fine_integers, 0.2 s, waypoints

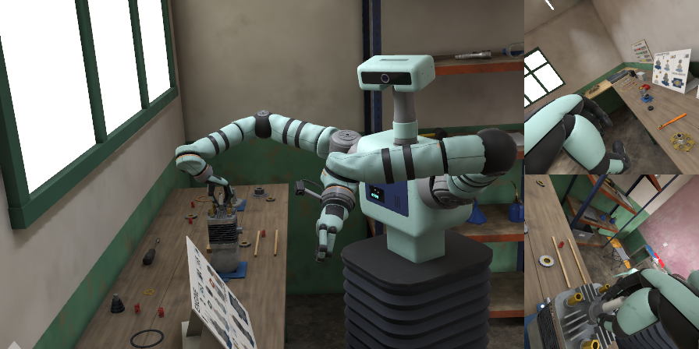R 380 -478 244, 0 0 -100, -100 3 0, 12, tips 12 29 103, 21 55 105, 5 53 105. L 550 404 413, 41 11 -91, -44 -85 -30, 13, tips 14 -21 91, 14 -57 91, 6 -36 62. Base. Camera 1076 1280 886, -42 -86 -28, -89 45 -7
38000,-47775,24396,-21893,22515,-67,1241,1238,2888,10297,2060,5524,10517,473,5254,10475,54967,40369,41269,-27769,7438,-5496,1262,1423,-2145,9090,1421,-5721,9148,557,-3614,6205,0,0,0

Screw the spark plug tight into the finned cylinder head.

37925,-47897,24149,-15805,27158,-58,0,1638,4588,9597,1860,4324,10117,473,4454,10075,54980,40322,41277,-27762,7442,-5471,1290,1413,-2153,9089,1421,-5758,9162,558,-3643,6179,-4,11,1
